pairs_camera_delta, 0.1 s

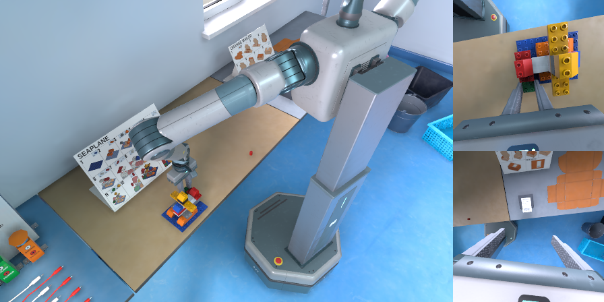R 508 -672 1449, 0 67 74, 81 -44 40, 128. L -182 176 1370, 0 68 74, -64 57 -52, 30. Base. Camera 1168, 0 -67 -74

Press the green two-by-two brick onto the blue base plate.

R: position x=+0 y=+0 z=+0 rotation rx=+0.1 ry=+0.0 rz=+0.0 | L: position x=+0 y=+0 z=+0 grip=-10 | base forward=+0 left=+0 turn_left=+0.0
